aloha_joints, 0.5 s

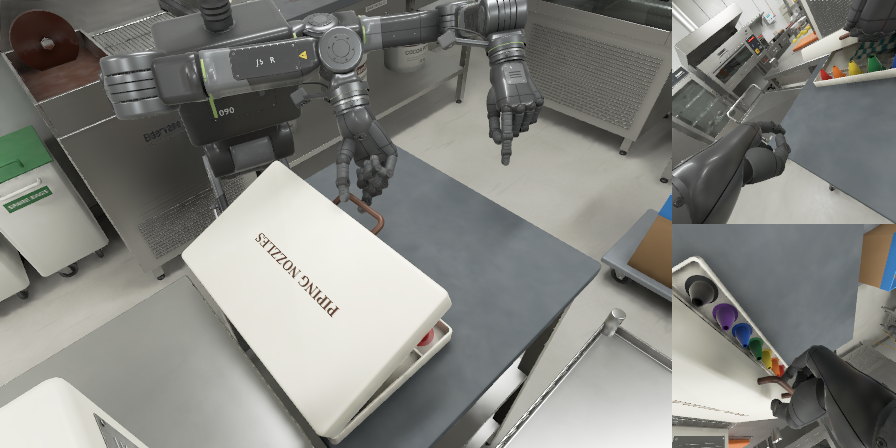R joints 121 -6 -95 74 74 -85 -43, 569 83 1055, 76 -53 -36, 7 63 -78, 14, tips 15 26 124, 15 67 126, 6 44 75, -10 40 66, -22 39 60. L joints 89 79 -59 102 88 -67 6, 516 399 1021, 15 -4 -99, -94 30 -16, 0, tips 33 -78 94, 29 -110 121, 5 -41 64, -10 -38 59, -22 -37 54. Torso joints 208. Base. Camera 1027 -93 1508, -67 21 -72, 37 92 -8
[1.559, 1.374, -1.030, 1.778, 1.544, -1.172, 0.097, 0.00, 0.033, -0.078, 0.094, 0.029, -0.110, 0.121, 0.005, -0.041, 0.064, -0.010, -0.038, 0.059, -0.022, -0.037, 0.054, 2.114, -0.110, -1.664, 1.283, 1.298, -1.477, -0.749, 0.15, 0.015, 0.026, 0.124, 0.015, 0.067, 0.126, 0.006, 0.044, 0.075, -0.010, 0.040, 0.066, -0.022, 0.039, 0.060, 0.208, 0.000, 0.000, 0.000]

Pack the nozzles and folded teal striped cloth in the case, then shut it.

[1.581, 1.378, -1.053, 1.780, 1.548, -1.168, 0.099, 0.00, 0.033, -0.078, 0.095, 0.029, -0.110, 0.121, 0.005, -0.041, 0.064, -0.010, -0.038, 0.059, -0.021, -0.037, 0.054, 1.911, -0.252, -1.644, 1.210, 1.051, -1.620, -0.742, 0.14, 0.014, 0.027, 0.125, 0.015, 0.067, 0.126, 0.006, 0.043, 0.074, -0.010, 0.040, 0.067, -0.021, 0.039, 0.060, 0.208, 0.000, 0.000, 0.000]
